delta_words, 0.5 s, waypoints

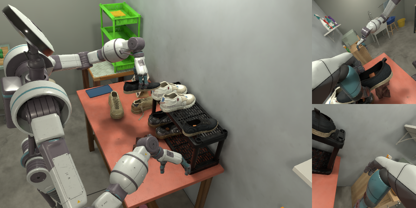R 176 1151 932, 17 99 -1, 98 -17 -5, 108, tips 22 -7 153, 30 122 154, 6 122 154. L -40 938 1424, -1 100 0, -45 0 89, 39, tips 21 -26 153, 30 -84 154, 6 -87 154. Base. Camera 1399, 4 61 79, 100 -7 0

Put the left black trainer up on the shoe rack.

R right 0 tipaway 0 open 1t500500500i500500500m500500500 L right 173 near 34 tipright 1 close 15t503479495i500513497m500506498 B500500500
